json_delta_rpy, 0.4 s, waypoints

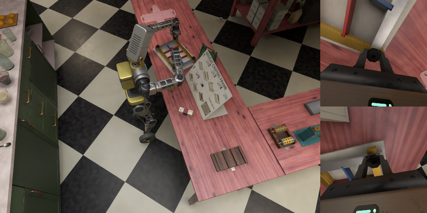R 409 96 1001, 0 0 -100, -97 -26 0, 35. L 535 473 1000, 0 0 -100, -45 89 0, 35. Base. Camera -45 -1134 2547, 11 48 -87, 96 -28 -3

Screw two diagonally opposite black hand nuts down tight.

{"right": {"position": {"x": -0.4, "y": 0.9, "z": -1.0}, "rotation": {"roll": -0.3, "pitch": 0.4, "yaw": -6.2}, "grip": 0.23}, "left": {"position": {"x": 1.6, "y": 1.2, "z": -0.9}, "rotation": {"roll": 0.0, "pitch": 0.0, "yaw": -6.8}, "grip": 0.23}, "base": {"forward": 0.0, "left": 0.1, "turn_left": 0.0}}
